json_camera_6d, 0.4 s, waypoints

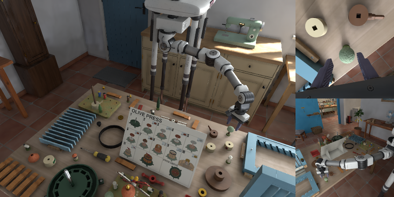R 524 167 1178, -3 76 64, -55 -55 63, 53. Base. Camera 972, 2 -77 -64
{"arm": {"position": [0.524, 0.167, 1.178], "rotation": [-0.835, 0.334, -0.438, -0.550, -0.551, 0.627], "gripper": 0.053}, "base": [0.000, 0.000, 0.000]}

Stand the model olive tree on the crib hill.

{"arm": {"position": [0.525, 0.195, 1.210], "rotation": [-0.835, 0.334, -0.438, -0.549, -0.551, 0.628], "gripper": 0.053}, "base": [0.000, 0.000, 0.000]}
